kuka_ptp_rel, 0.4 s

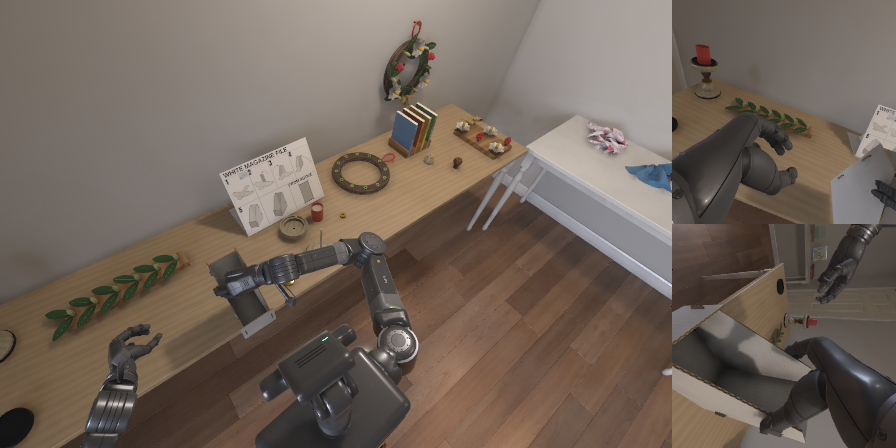R joints 83 34 -63 120 58 -68 -20, 489 -17 1079, 72 -3 -70, 4 100 0, 94, tips 15 -7 124, 24 103 125, 6 100 126, -10 42 56, -22 42 51. L joints 59 74 -35 130 64 -62 101, 470 234 1116, 37 -70 -62, -88 -47 0, 24, tips 15 -27 124, 24 -66 126, 7 -67 126, -10 -40 66, -21 -39 59. Torso joints 271. Base. Camera -42 84 1961, 45 -43 -78, -65 -76 4

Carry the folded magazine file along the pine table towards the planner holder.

R: PTP_REL {A1 0.06, A2 -0.14, A3 -0.04, A4 0.00, A5 -0.08, A6 -0.10, A7 0.10}
R: GRIP(78.8)
L: PTP_REL {A1 -0.13, A2 0.23, A3 0.06, A4 0.00, A5 0.12, A6 0.24, A7 -0.05}
L: GRIP(24.5)
SET_base({forward -21.3, left -89.0, turn_left 2.46})
